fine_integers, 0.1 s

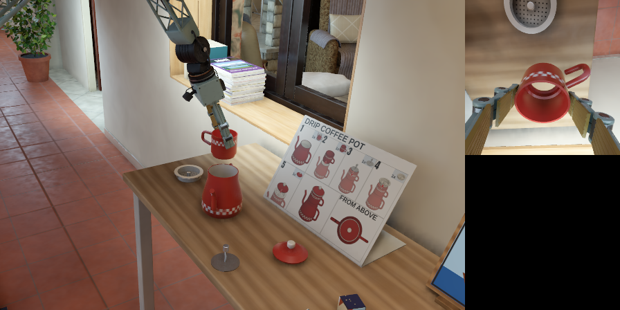R 932 -18 123, 34 -7 -94, 24 97 1, 94. Camera 105 -1300 774, 51 75 -43, 84 -54 4
93240,-1775,12346,3380,27632,-434,9359

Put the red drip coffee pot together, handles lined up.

91630,-4431,15146,5654,27340,-945,8409
